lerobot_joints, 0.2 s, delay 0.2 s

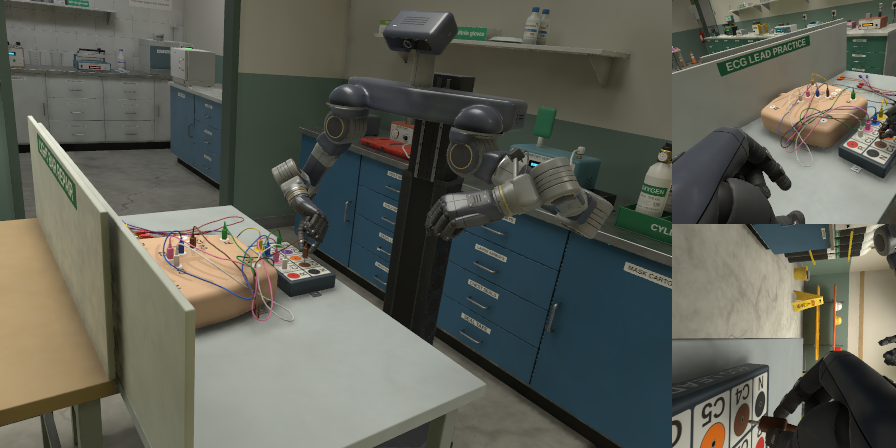R joints 88 34 -103 123 72 -65 -98, 373 -61 85, 63 32 -71, -40 92 5, 1, tips 15 35 125, 16 57 126, 7 45 63, -10 43 55, -22 42 51. L joints 83 78 -67 84 128 -88 -28, 416 324 259, -18 -50 -85, -75 63 -21, 11, tips 15 -28 125, 15 -65 126, 7 -43 74, -10 -41 66, -21 -39 60. Torso joints 543. Base. Camera 1309 773 590, -74 -59 -33, -65 76 10
{"right_j1.pos": 87.6, "right_j2.pos": 33.8, "right_j3.pos": -102.7, "right_j4.pos": 123.0, "right_j5.pos": 72.4, "right_j6.pos": -65.1, "right_j7.pos": -98.0, "right_grip.pos": 1, "right_thumb_x.pos": 14.9, "right_thumb_y.pos": 35.0, "right_thumb_z.pos": 124.8, "right_index_x.pos": 15.7, "right_index_y.pos": 57.5, "right_index_z.pos": 126.1, "right_middle_x.pos": 6.6, "right_middle_y.pos": 45.0, "right_middle_z.pos": 62.7, "right_ring_x.pos": -10.0, "right_ring_y.pos": 43.0, "right_ring_z.pos": 55.5, "right_little_x.pos": -21.8, "right_little_y.pos": 41.8, "right_little_z.pos": 50.7, "left_j1.pos": 83.2, "left_j2.pos": 78.2, "left_j3.pos": -67.4, "left_j4.pos": 83.5, "left_j5.pos": 127.8, "left_j6.pos": -88.2, "left_j7.pos": -28.2, "left_grip.pos": 11, "left_thumb_x.pos": 14.8, "left_thumb_y.pos": -28.4, "left_thumb_z.pos": 124.6, "left_index_x.pos": 15.0, "left_index_y.pos": -65.2, "left_index_z.pos": 125.6, "left_middle_x.pos": 6.6, "left_middle_y.pos": -43.3, "left_middle_z.pos": 73.9, "left_ring_x.pos": -9.9, "left_ring_y.pos": -40.7, "left_ring_z.pos": 66.2, "left_little_x.pos": -21.1, "left_little_y.pos": -39.2, "left_little_z.pos": 59.5, "t1.pos": 543.0, "forward.pos": 0.0, "left.pos": 0.0, "turn_left.pos": 0.0}

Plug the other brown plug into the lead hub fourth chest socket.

{"right_j1.pos": 91.8, "right_j2.pos": 33.3, "right_j3.pos": -106.5, "right_j4.pos": 120.8, "right_j5.pos": 75.3, "right_j6.pos": -63.3, "right_j7.pos": -101.8, "right_grip.pos": 0, "right_thumb_x.pos": 16.6, "right_thumb_y.pos": 48.8, "right_thumb_z.pos": 120.5, "right_index_x.pos": 17.8, "right_index_y.pos": 43.3, "right_index_z.pos": 121.1, "right_middle_x.pos": 6.6, "right_middle_y.pos": 45.1, "right_middle_z.pos": 62.7, "right_ring_x.pos": -10.4, "right_ring_y.pos": 42.9, "right_ring_z.pos": 55.9, "right_little_x.pos": -21.4, "right_little_y.pos": 41.8, "right_little_z.pos": 51.0, "left_j1.pos": 83.1, "left_j2.pos": 78.2, "left_j3.pos": -67.4, "left_j4.pos": 83.5, "left_j5.pos": 127.8, "left_j6.pos": -88.2, "left_j7.pos": -28.2, "left_grip.pos": 12, "left_thumb_x.pos": 15.1, "left_thumb_y.pos": -29.0, "left_thumb_z.pos": 124.6, "left_index_x.pos": 14.8, "left_index_y.pos": -64.9, "left_index_z.pos": 125.7, "left_middle_x.pos": 6.5, "left_middle_y.pos": -43.3, "left_middle_z.pos": 74.0, "left_ring_x.pos": -9.9, "left_ring_y.pos": -40.8, "left_ring_z.pos": 65.7, "left_little_x.pos": -21.7, "left_little_y.pos": -38.9, "left_little_z.pos": 59.6, "t1.pos": 543.0, "forward.pos": 0.0, "left.pos": 0.0, "turn_left.pos": 0.0}
